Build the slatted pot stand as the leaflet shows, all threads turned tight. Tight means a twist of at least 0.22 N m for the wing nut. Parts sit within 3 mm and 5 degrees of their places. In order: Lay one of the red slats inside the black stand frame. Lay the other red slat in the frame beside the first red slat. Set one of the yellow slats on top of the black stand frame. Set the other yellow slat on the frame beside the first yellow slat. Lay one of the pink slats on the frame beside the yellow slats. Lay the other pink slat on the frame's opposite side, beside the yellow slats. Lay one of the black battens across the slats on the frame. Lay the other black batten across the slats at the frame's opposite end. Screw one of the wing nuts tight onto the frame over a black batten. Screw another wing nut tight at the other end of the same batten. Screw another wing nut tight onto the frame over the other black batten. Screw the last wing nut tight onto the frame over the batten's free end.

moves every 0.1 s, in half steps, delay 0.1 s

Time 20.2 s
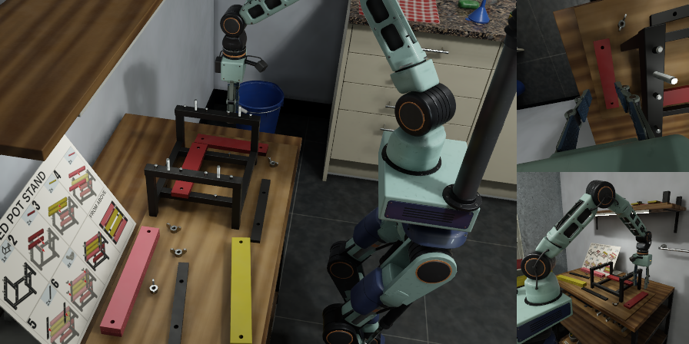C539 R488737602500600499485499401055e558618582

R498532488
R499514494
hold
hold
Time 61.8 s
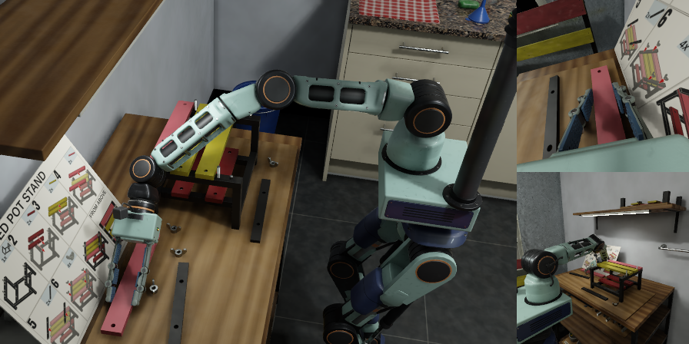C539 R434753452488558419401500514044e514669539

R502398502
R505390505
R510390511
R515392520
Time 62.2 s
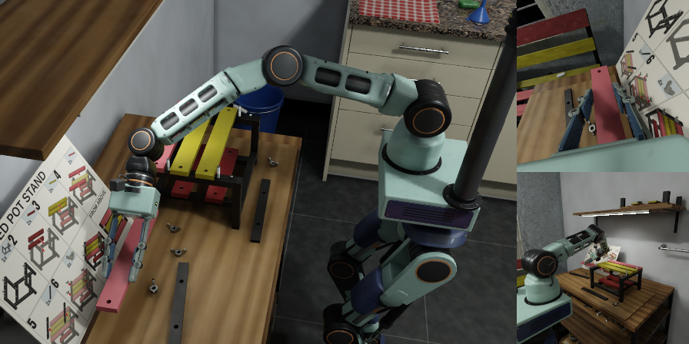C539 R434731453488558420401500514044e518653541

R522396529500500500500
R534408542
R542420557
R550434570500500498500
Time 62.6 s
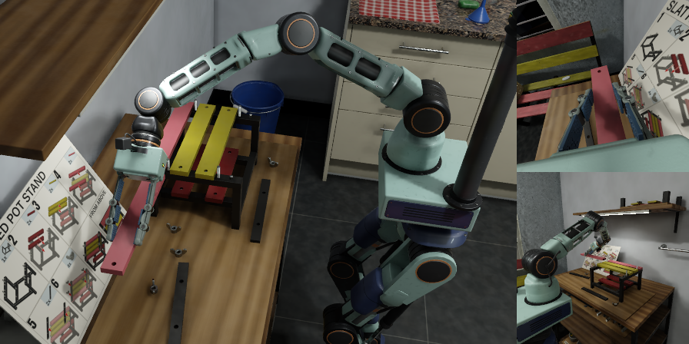C539 R440709461488558420401500515044e527634548

R557450577
R562464583
R564474584e558454557
R564480588
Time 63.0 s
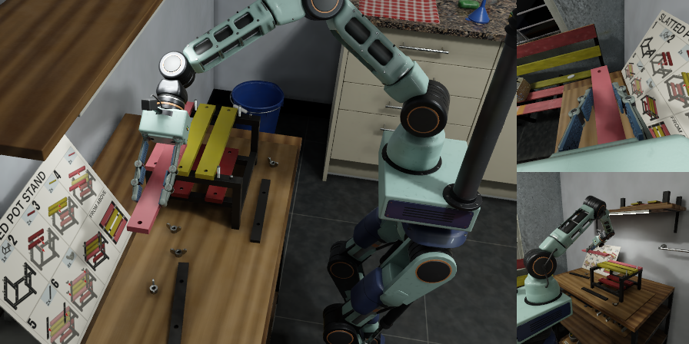C539 R453699478487559420401500516044e540621560

R564486588
R564490588
R566494588500500498500
R567498590
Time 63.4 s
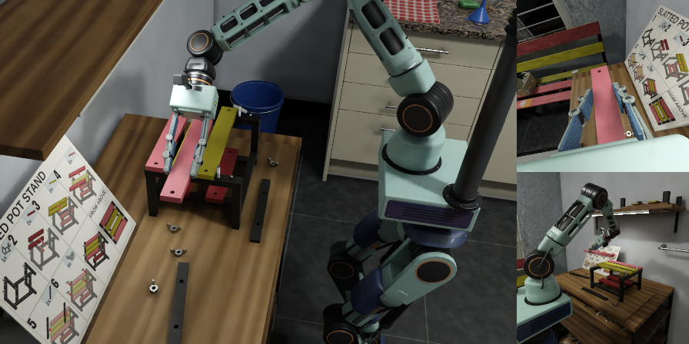C539 R467696497487558420401500516044e554612569

R566502588
R564506588
R565510590
R564520588
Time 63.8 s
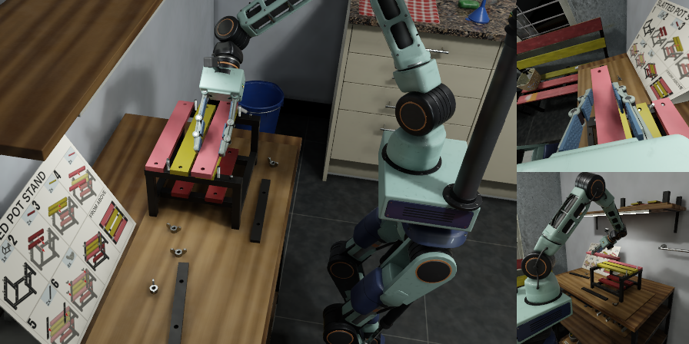C539 R481696517486558420401500517044e566607573

R559532581e531500532
R542548559e513512537
R525558535
R510552515
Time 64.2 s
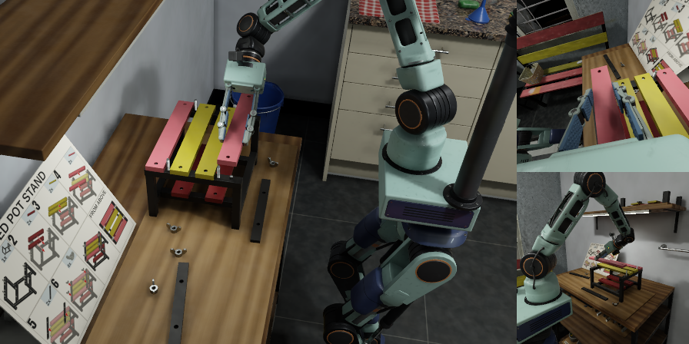C539 R493704531487558420401500516044e570610581

R503534506
R500518502
hold
hold
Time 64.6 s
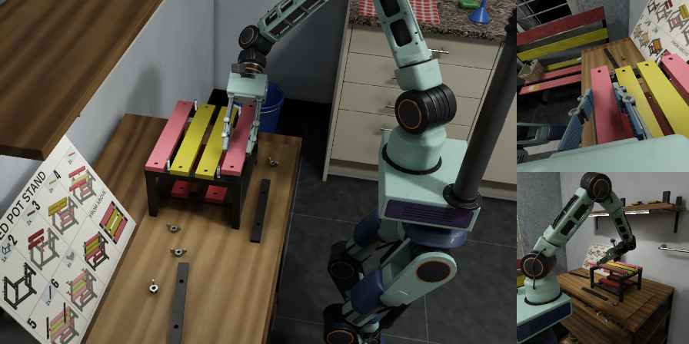C539 R493711533487558420401501516044e568612583

hold
R500502500500502500500
R500508500
R500510500
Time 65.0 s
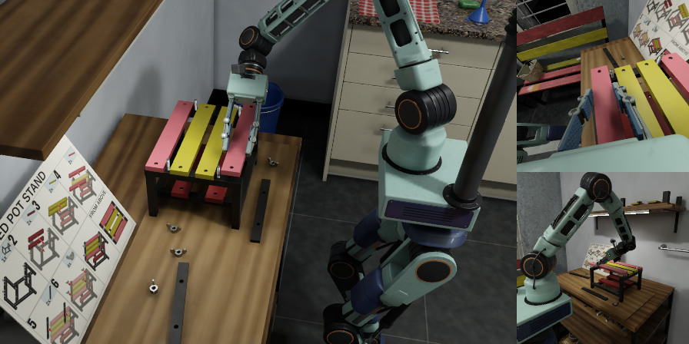C539 R493712533487558420401500517044e568612583

R498510500502500502500
R500510500
R500512498
R500512500
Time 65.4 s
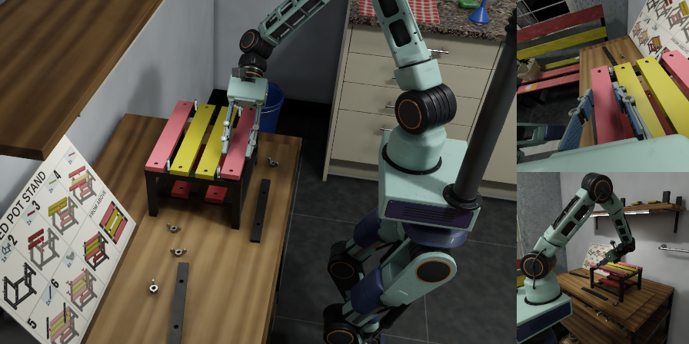C539 R493714533486559420401500517044e567613584

R500510500
R500510500
R500510500
R500506500
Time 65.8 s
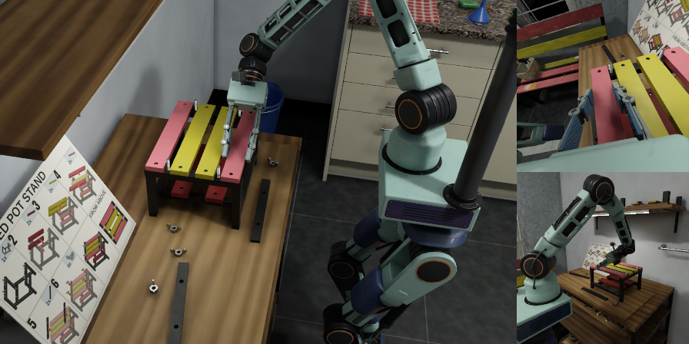C539 R493716533486559420401500517044e566614585

hold
hold
R500500500
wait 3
R500500500500500500510
R500500500500500500507
hold
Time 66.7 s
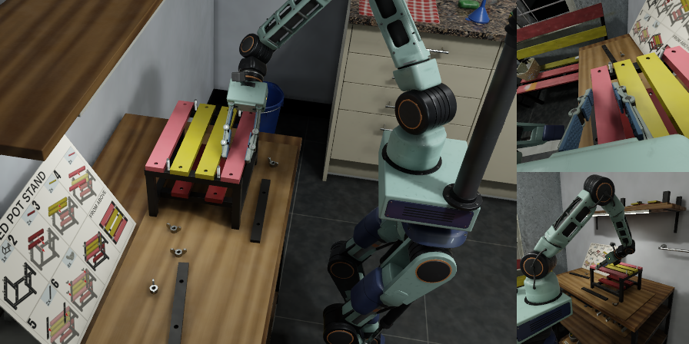C539 R493716533486558420401500517049e566614585

hold
R500498500
R497480496
R494458489
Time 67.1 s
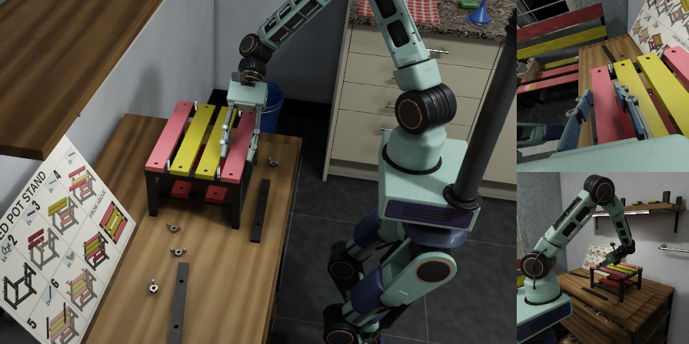C539 R493716533486559420401500517051e567613584

R487448463
R477446436500498500496
R469466417500494500500
R463486406500494500500
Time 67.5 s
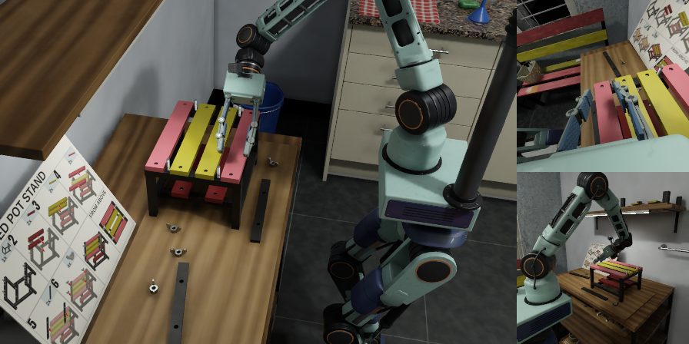C539 R489705523487559420401500515049e566609576

R461506404498496500500
R463516402498496500500
R463526404500494500500
R465532406500494500500
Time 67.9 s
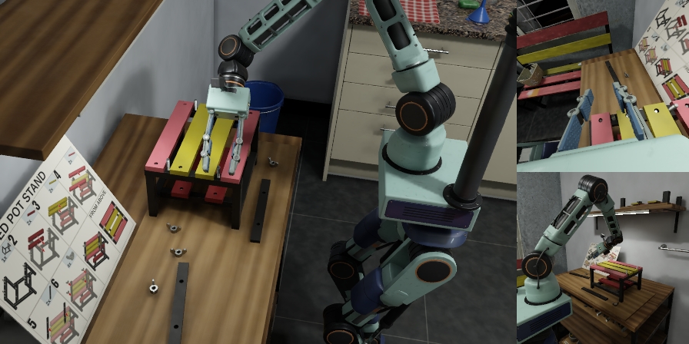C539 R481707501492559419401500511047e554613571

R465538408500496500500e439542484
R468542411500496502500e439546480
R468546409498496502500
R468550411500496500500
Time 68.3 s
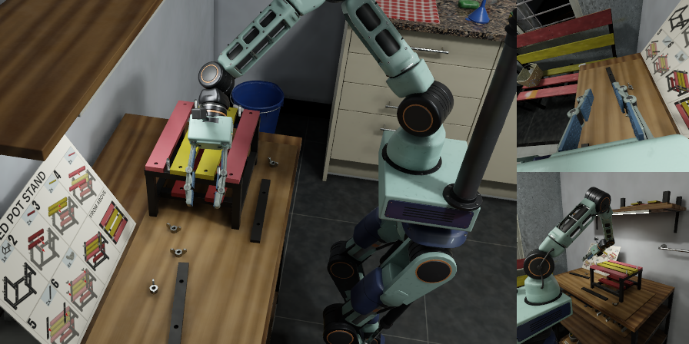C539 R474715481496559419400501506047e540623565

R468556415500496500500
R471560417500496502500
R474564423500496502500
R476566425500496502500
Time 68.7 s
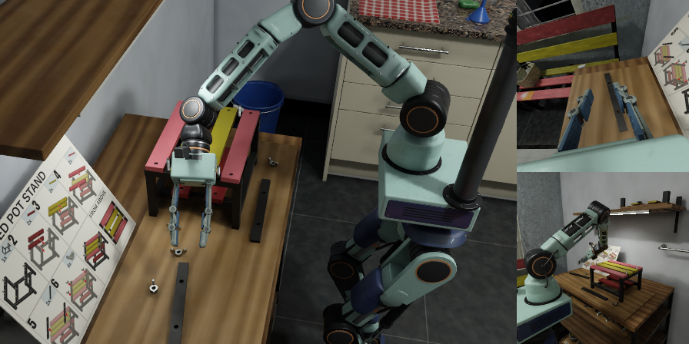C539 R468727462499558419400501502047e527636555

R482564438
R488558453500500500500
R492546469500500500500
R495534480
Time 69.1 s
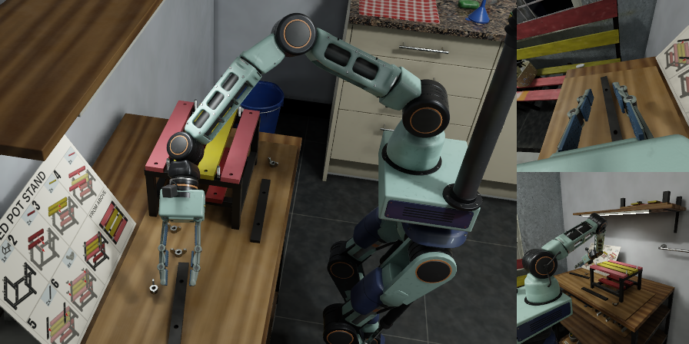C539 R464740449501558419400501499047e520648547

R499516494
R500506500
hold
hold
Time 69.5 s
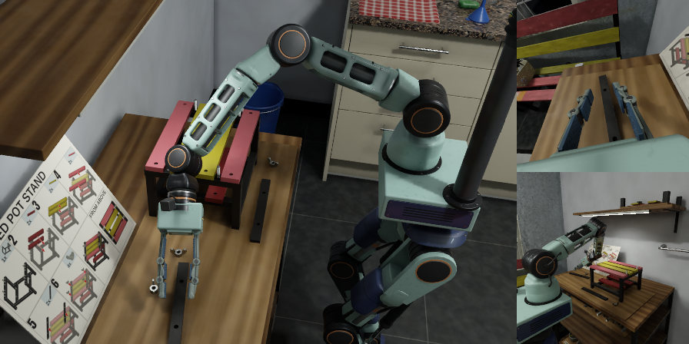C539 R464744447501558419400501500047e519649546

R502520500500500502494
R502542500
R502552500
R500548500
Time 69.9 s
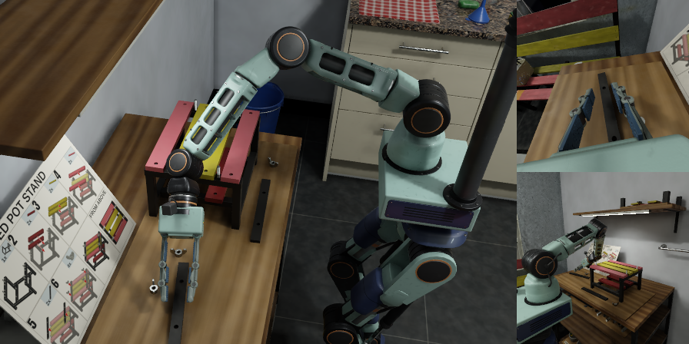C539 R464750447501558419400500500041e518654546

R500538500
R498524500
R500512500
hold
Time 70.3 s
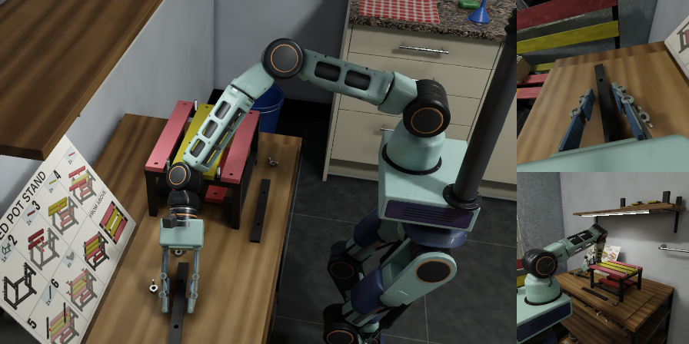C539 R464757447500558419400500500041e516659546

hold
R500502500500498500472
hold
hold
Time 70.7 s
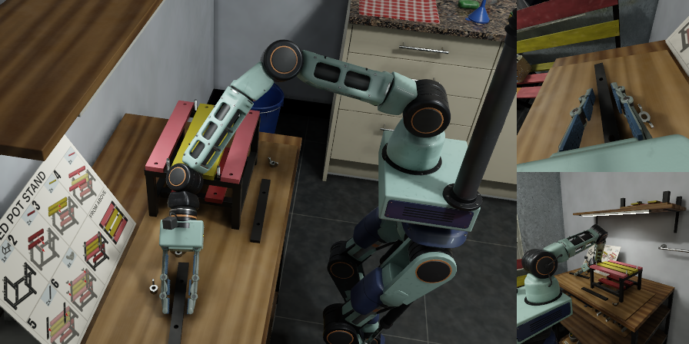C539 R464757447501558419400500498031e516659546

hold
hold
hold
hold
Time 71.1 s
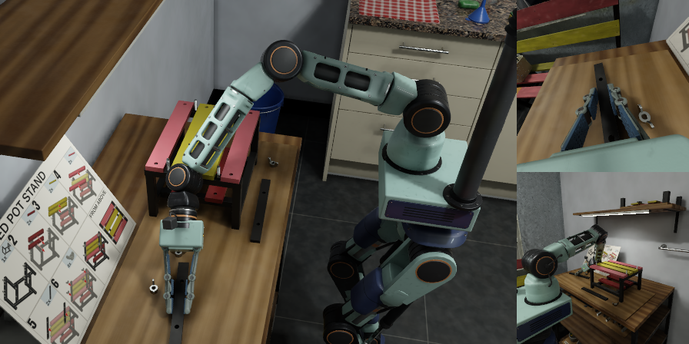C539 R464757447501558419400500499024e516659546

hold
R499476510500502500500
R499450522500506500500
R500422532500512500500
R501408538500520500500
